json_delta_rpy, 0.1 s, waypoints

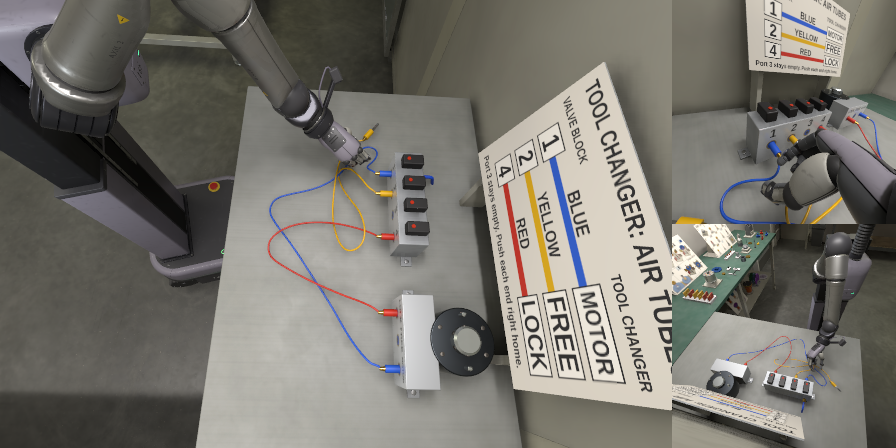R 531 -224 81, 56 18 -80, 31 -95 0, 14, tips 13 20 105, 13 58 105, 5 36 62, -9 34 55. Base. Camera 342 -598 705, 14 33 -93, 97 -25 5

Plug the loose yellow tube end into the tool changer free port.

{"arm": {"position": {"x": 19.8, "y": 56.9, "z": -30.0}, "rotation": {"roll": 0.5, "pitch": -0.9, "yaw": 18.3}, "thumb": {"thumb_x": 0.2, "thumb_y": 0.0, "thumb_z": 0.1}, "index": {"index_x": -0.2, "index_y": 0.9, "index_z": -0.2}, "middle": {"middle_x": -0.1, "middle_y": 0.1, "middle_z": -0.1}, "ring": {"ring_x": 0.0, "ring_y": 0.0, "ring_z": 0.1}}, "base": {"forward": -0.1, "left": 0.1, "turn_left": 0.0}}
